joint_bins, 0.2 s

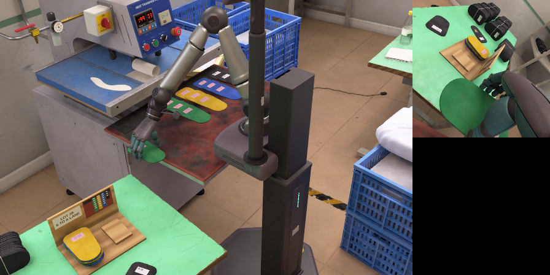R joints -6 31 34 117 47 21 -104, 346 330 204, 4 3 -100, -8 100 3, 89, tips 15 -11 124, 21 93 125, 4 93 125, -12 93 122, -28 88 109. Torso joints 723. Base. Camera -865 1188 1296, 58 -57 -58, -72 -69 -5

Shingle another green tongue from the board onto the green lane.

156 122 128 138 129 144 105 195 128 128 128 128 128 128 128 128 128 128 128 128 128 128 128 128 128 128 128
